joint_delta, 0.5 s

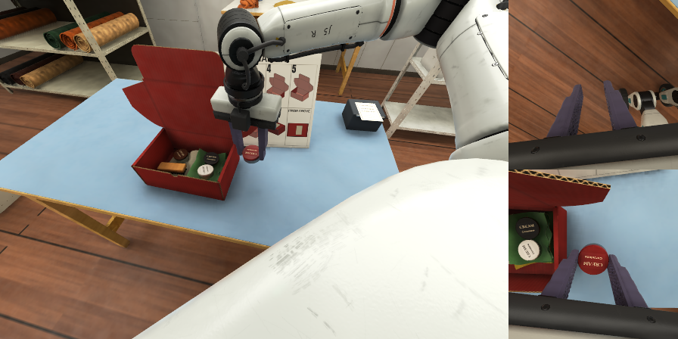R joints 112 45 -108 114 -82 86 -64, 425 -210 141, 6 -10 -99, -77 -64 2, 48. L joints 109 72 -100 97 97 -97 27, 439 420 167, 0 0 -100, 3 -100 0, 35. Torso joints 329. Base. Head -32 52. Camera 134 -40 491, 53 -33 -78, -52 -85 0

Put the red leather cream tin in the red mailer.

R454304519268516483418490 L501500501499501499499500 T499 B500500500 E500500
